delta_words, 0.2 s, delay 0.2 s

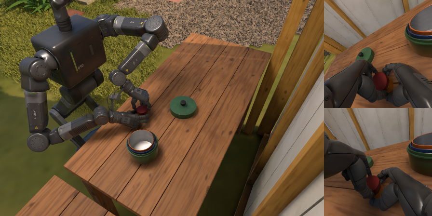R -132 918 807, 45 56 70, 84 0 -54, 49, tips 15 13 124, 24 78 125, 6 76 125, -10 43 56, -22 42 51. L -127 888 816, 0 100 0, -99 0 10, 33, tips 15 -12 125, 13 -78 125, 6 -44 66, -10 -40 59, -22 -41 54. Base. Camera 1792, -2 73 68, 100 3 0

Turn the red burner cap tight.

R right 1 away 1 tipaway 0 close 15t504544486i498477495m499480494r500500500l501499500 L down 1 away 1 cw 52 close 15t500470494i505530492m500499496r500499498l500498497 B500500500
